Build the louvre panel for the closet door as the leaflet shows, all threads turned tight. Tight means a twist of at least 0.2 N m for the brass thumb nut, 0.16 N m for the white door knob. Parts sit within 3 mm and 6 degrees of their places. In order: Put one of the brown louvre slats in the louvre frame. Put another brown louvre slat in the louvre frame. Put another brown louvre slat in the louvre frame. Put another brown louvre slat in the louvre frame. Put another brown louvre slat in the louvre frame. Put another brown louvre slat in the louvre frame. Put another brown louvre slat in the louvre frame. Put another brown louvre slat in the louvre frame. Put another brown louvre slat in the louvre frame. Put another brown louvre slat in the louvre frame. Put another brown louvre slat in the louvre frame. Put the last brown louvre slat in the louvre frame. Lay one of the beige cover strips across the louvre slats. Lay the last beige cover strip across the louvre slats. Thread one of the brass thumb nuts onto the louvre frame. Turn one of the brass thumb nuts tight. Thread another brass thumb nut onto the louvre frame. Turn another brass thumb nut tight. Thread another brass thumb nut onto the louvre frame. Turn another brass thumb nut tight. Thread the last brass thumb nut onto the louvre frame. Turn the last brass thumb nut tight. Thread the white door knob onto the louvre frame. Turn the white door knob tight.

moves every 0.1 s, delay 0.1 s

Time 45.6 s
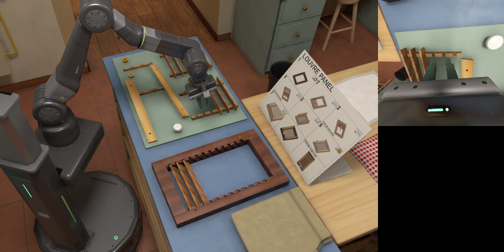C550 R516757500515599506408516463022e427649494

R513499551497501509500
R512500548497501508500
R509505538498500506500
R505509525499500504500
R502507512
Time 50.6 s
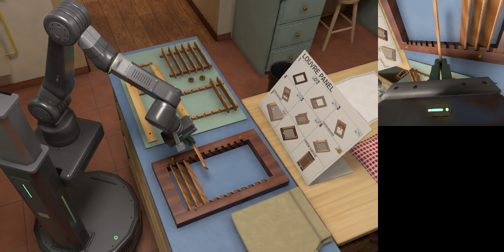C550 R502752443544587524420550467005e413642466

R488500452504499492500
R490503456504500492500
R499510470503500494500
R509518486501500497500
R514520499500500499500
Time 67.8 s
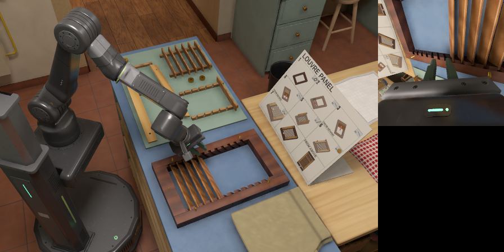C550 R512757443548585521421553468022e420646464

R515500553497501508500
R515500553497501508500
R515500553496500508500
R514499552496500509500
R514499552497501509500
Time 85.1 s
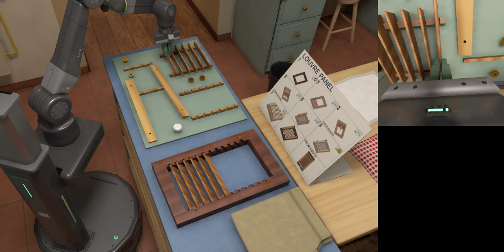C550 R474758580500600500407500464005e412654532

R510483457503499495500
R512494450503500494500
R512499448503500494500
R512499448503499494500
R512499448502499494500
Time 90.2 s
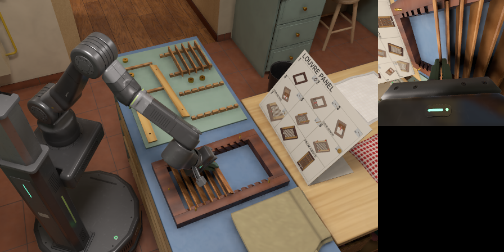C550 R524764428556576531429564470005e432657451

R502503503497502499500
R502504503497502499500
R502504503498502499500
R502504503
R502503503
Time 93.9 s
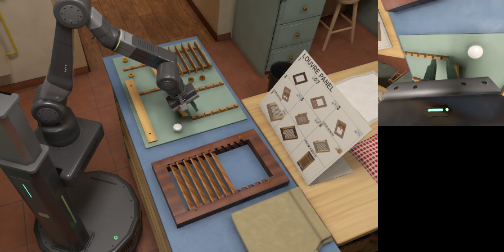C550 R504757488538591516416541465022e413640488

R487499553498500506500
R488499553498500506500
R488500553498501506500
R487500553498501506500
R487499553498500506500
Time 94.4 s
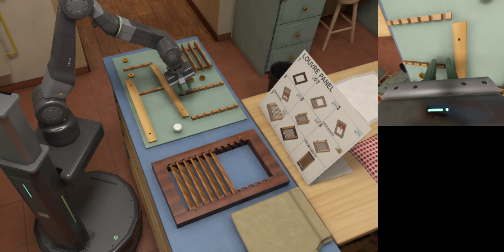C550 R498757517528596511412530464022e411641501

R487499553498500507500
R486500553498500507500
R487500553498500506500
R487499552498500506500
R487499552498500506500
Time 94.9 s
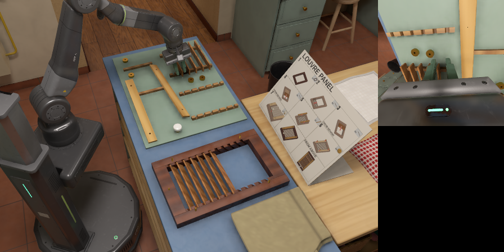C550 R490757550515599505408516464022e413646515

R487499552498500506500
R487499552498500506500
R487500549498500506500
R489505539499500505500
R493508526499500503500
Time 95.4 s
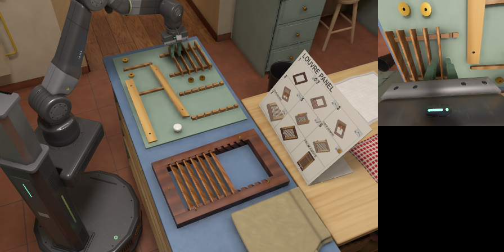C550 R484757578503600500407503463022e415654531

R496506512
hold
hold
hold
hold
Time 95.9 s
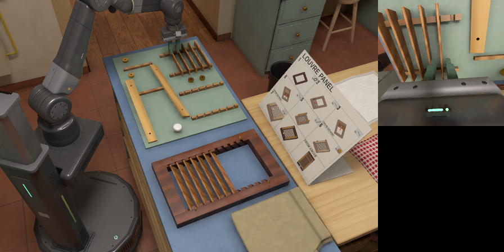C550 R482760585500600499407500463022e416658536

hold
R499499498
hold
R499498498
hold
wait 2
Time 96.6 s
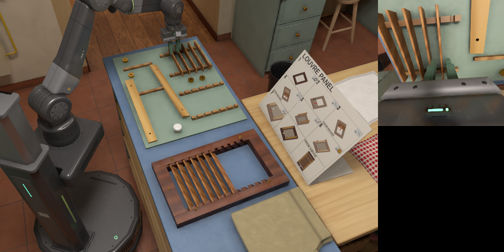C550 R482760585500600500407500463022e416658535

R499509499
R499518499501501501500
R499520499
R499515499
R498508499
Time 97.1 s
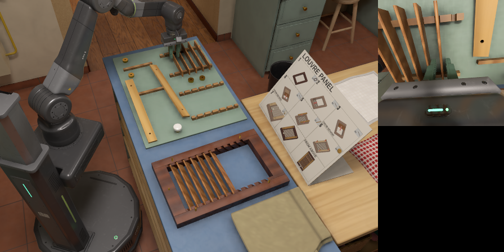C550 R482766585499600500407499464022e418660537

R498502499
R499499499
R499499499500500499478
hold
R499499500500500500500
hold
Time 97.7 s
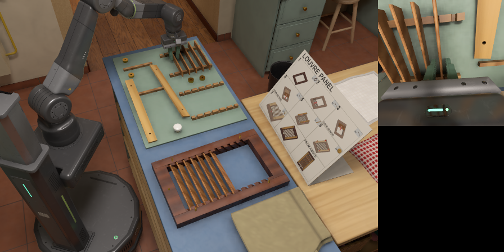C550 R482768584500600500407500464022e418661537

hold
hold
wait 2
R499480499
R499463497
R502461484501500498500
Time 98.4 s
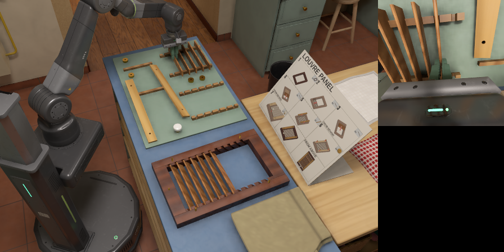C550 R482766585500600500407500464005e418660537

R506470469502500496500
R510483456502500495500
R511494450503499495500
R512499449503499494500
R512499448503500494500
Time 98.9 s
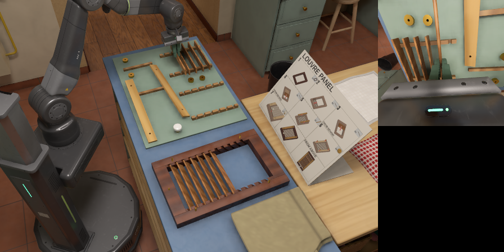C550 R486753567506600504407507464005e413649523

R511499448502500494500
R511499447502499494500
R511499447503499494500
R512499448503500494500
R512498448503500494500
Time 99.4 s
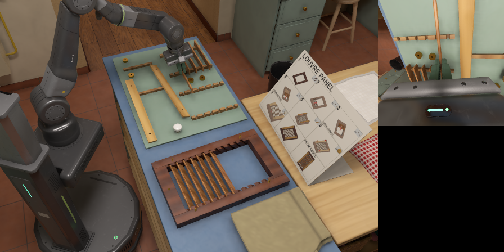C550 R493753539517598510409520463005e411643507

R511499448503500494500
R511498448502500493500
R512499449502499493500
R512499449503499494500
R512499448503500494500
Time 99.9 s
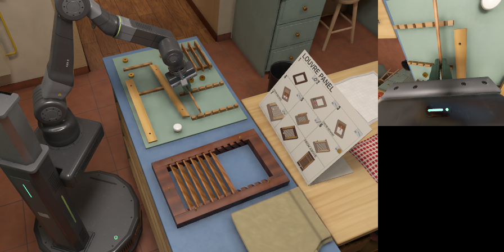C550 R500753511528595516412532464005e410640495

R511498448503500494500
R511498448502500494500
R512499449502500494500
R512499449503499494500
R512499449503499494500
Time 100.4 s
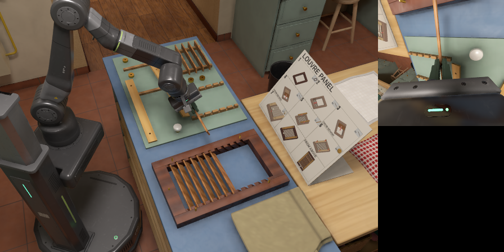C550 R507752482539590521417544466005e413640483

R512499448503500494500
R511499449503500494500
R511498449502500494500
R512498449502500494500
R512499449503499494500
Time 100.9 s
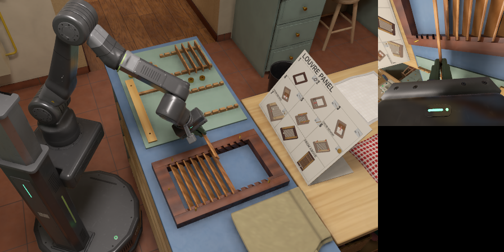C550 R513752454548584526423555468005e419644469

R512501451503499494500
R514503456503500495500
R517510472502500496500
R518518488
R517520500
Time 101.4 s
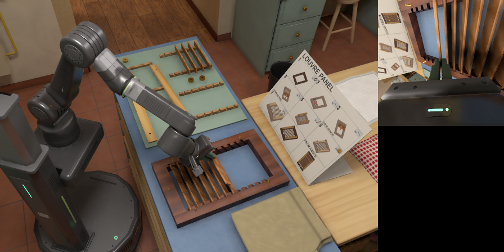C550 R521754429555577532429564471005e427652454

R514517505
R508510505500500499500
hold
hold
hold
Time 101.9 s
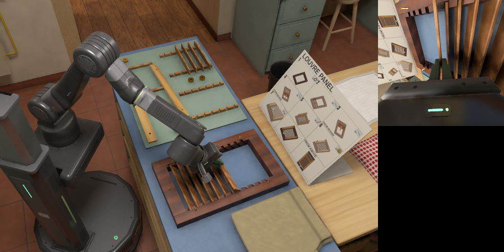C550 R528761430556576532429564471005e433657452

hold
hold
R499499502
R499500503
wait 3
R500500502
R502501502
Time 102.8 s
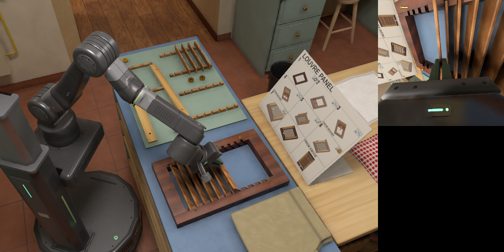C550 R527761430556576532429564471005e433657452

R503503502
R503504502
R503503501
R503502500
R503503500499501500500
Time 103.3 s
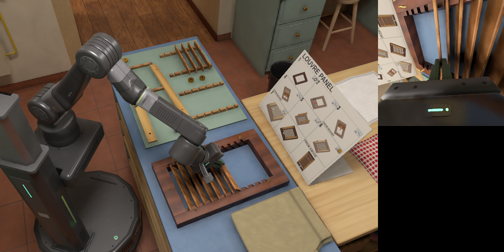C550 R529763431556576532429564471005e435658452

R503503501498502499500
R502503502497502499500
R502503503497502499500
R502504503498502499500
R502504503499501499500
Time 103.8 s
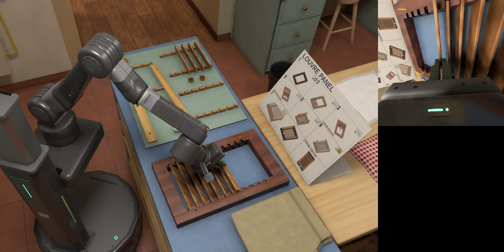C550 R531765431558577528429564470005e436659453

R502503503
R503503503499501500500
R503504503
R502504503
R502503502
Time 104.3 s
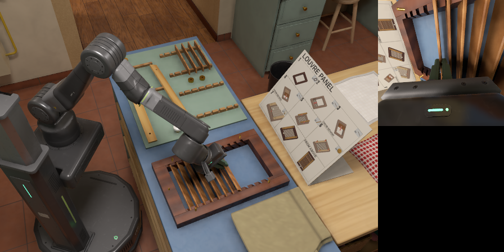C550 R533768432559577525429564470005e438660454

R503503502
R503504503
R502504503
R502503502
R502502502500500499510
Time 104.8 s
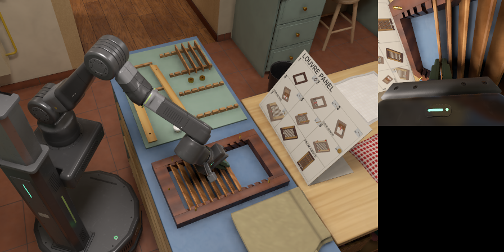C550 R534770433559577525429564471005e440662454

R501501502499500499506
R500500501499500500500
hold
hold
hold
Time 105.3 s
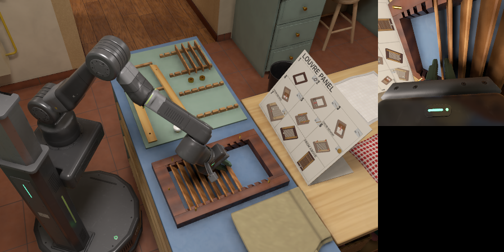C550 R535771433559577524429564470011e440662454

hold
hold
R489486497
R478473494500500500511
R472466497500500501500
R472469506500500502500
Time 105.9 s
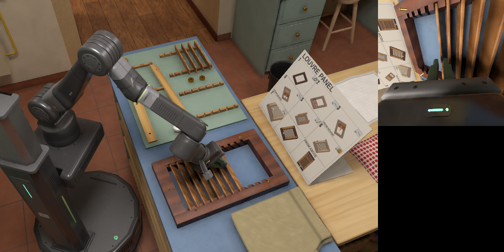C550 R529764431559577524429564470011e435658455

R477480525498500504500
R483491544497500505500
R487498554497500506500
R488500554498500506500
R488500554498500506500
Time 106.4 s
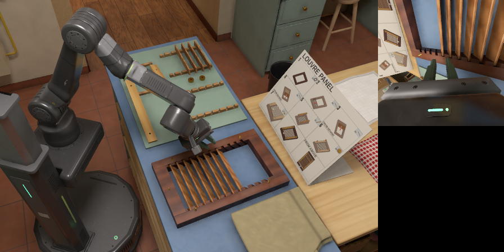C550 R519757450552582522424557468022e424647466

R488500554498501507500
R488500554497501507500
R488500554497500506500
R487499554498500506500
R487499554498500506500
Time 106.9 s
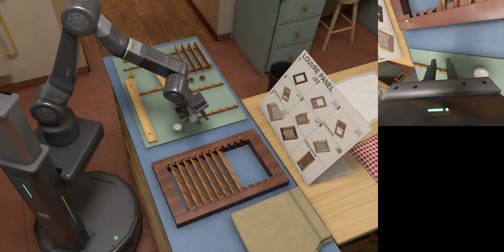C550 R513757480542589517418546466022e420643482

R488500553498500506500
R488500553498500506500
R488500553498500506500
R488499554498500506500
R487499554498501506500
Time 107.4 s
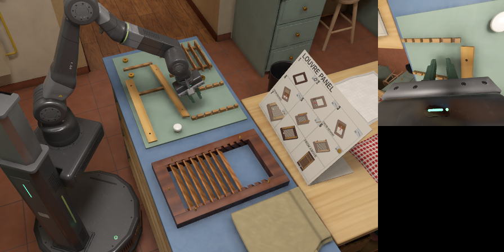C550 R507757509532594513413534465022e417643495

R487500553498501506500
R487500553498500506500
R488499553498500507500
R488499553498500507500
R488500552498500506500
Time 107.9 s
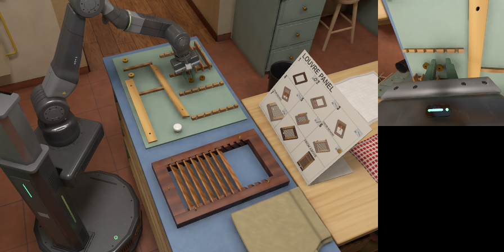C550 R501757538520598508409522465022e417646508

R487499553498500506500
R487499553498500506500
R487499552498500506500
R488499552498500506500
R488499552498500506500
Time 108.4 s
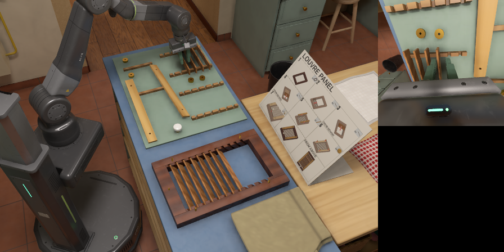C550 R495757567509600503407509464022e419653524

R488500549498500506500
R490504539499500505500
R493509526500500503500
R496507512500500501500
hold
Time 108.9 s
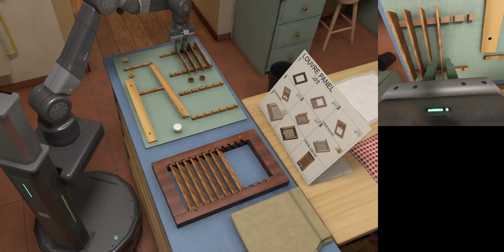C550 R490760588500600500407500464022e421663538

hold
hold
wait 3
R499498498
hold
hold
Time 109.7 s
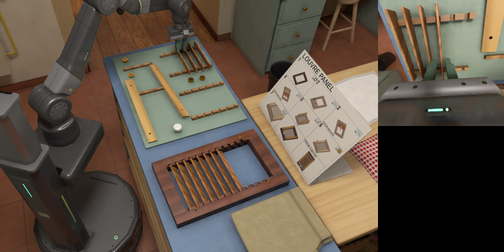C550 R490760588500600500407500464022e421663538

R498499499
hold
R499503499
R499512498
R499519498
R499518499
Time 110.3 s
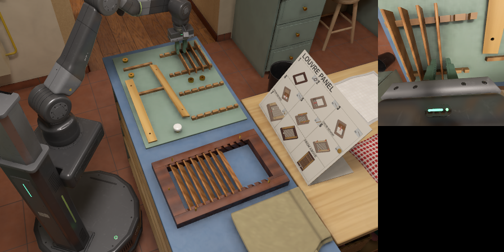C550 R490762588500600500407500464022e422664538

R499513499
R499506499
hold
hold
R499498499500500500478
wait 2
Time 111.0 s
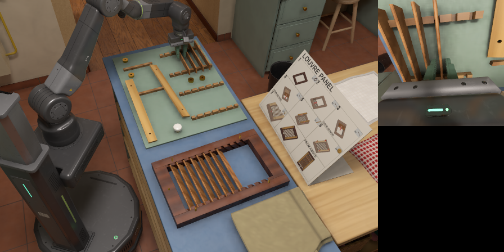C550 R490768588500600500407500464022e423666540

hold
hold
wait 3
R499481500
R499463497
R502461484501500498500
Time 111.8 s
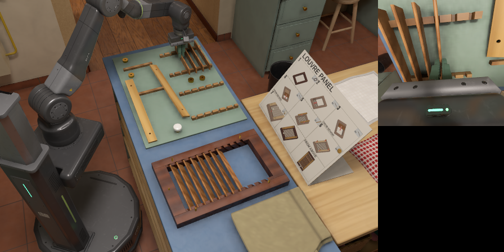C550 R490766588500600500407500464005e423665539

R506471469502500496500
R509483456503500495500
R510493450503500495500
R511499448502500494500
R511499448502499494500
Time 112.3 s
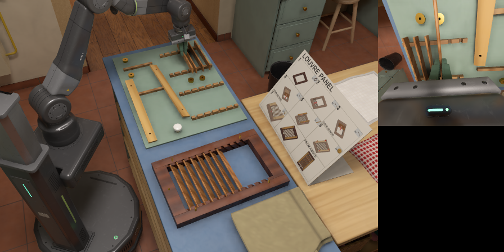C550 R494753570507600504407508464005e418653525

R511499448503499494500
R511499447503500494500
R511499447502500494500
R511499448503499494500
R511499448503499494500
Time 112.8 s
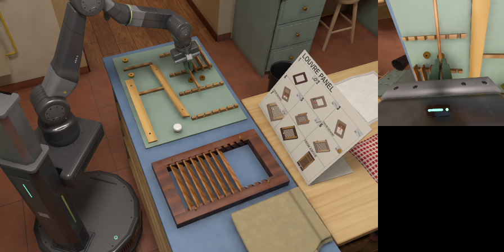C550 R500753545516598509409519464005e416646510

R511498448503500494500
R511498448503500494500
R511499448502500494500
R511499448502500494500
R511498448503499494500
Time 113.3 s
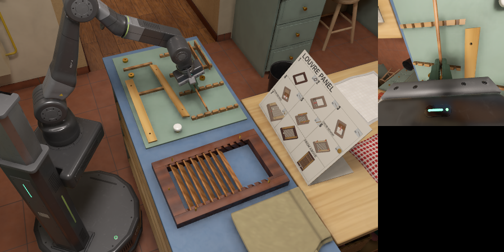C550 R506753516527595515412531464005e415642497

R511499448503499494500
R511499448503500494500
R511499449503500494500
R511499449503500494500
R511498448502500494500
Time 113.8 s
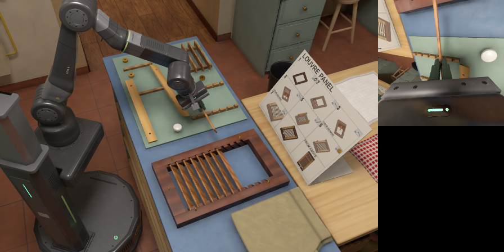C550 R513752488537590521416543466005e418642484

R511498448502500494500
R511498449503499494500
R511499449503499494500
R511499449503500494500
R511499449503500494500
